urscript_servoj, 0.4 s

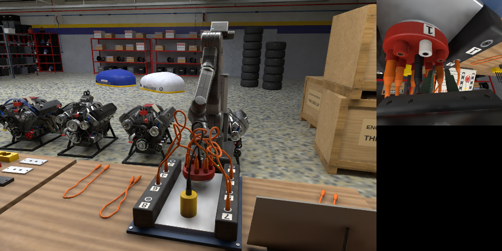R joints 3 18 111 72 26 -95, 496 47 151, 64 38 -67, -52 86 -1, 25. Torso joints 408. Base. Camera 1448 170 577, -93 -21 -29, -22 98 1
servoj([0.0589, 0.3100, 1.9375, 1.2625, 0.4517, -1.6660])
rq_move(198)
set_torso([0.408])
set_base([0.000, 0.000, 0.0000])

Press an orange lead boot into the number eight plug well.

servoj([0.2046, 0.1678, 1.9539, 0.8962, 0.6991, -1.3917])
set_base([0.000, 0.000, 0.0001])
